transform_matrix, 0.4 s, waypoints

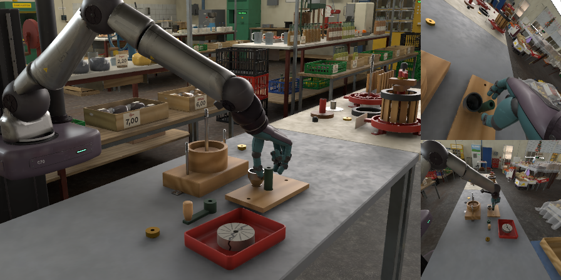R 615 318 67, 0 0 -100, 28 96 0, 41, tips 15 21 124, 23 77 126, 6 77 125, -10 40 67, -21 39 60. Base. Camera 1155 -554 446, -62 74 -28, 77 64 -1
matrix: -0.959 0.285 0.000 0.615 0.285 0.959 0.001 0.318 0.001 0.001 -1.000 0.067; gripper: 0.041; thumb: 0.015 0.021 0.124; index: 0.023 0.077 0.126; middle: 0.006 0.077 0.125; ring: -0.010 0.040 0.067; little: -0.021 0.039 0.060
base: 0.000 0.000 0.000

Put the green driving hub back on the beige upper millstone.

matrix: -0.958 0.285 -0.001 0.616 0.285 0.958 0.001 0.318 0.001 0.001 -1.000 0.067; gripper: 0.026; thumb: 0.016 0.031 0.122; index: 0.023 0.068 0.125; middle: 0.006 0.068 0.124; ring: -0.010 0.040 0.065; little: -0.021 0.039 0.058
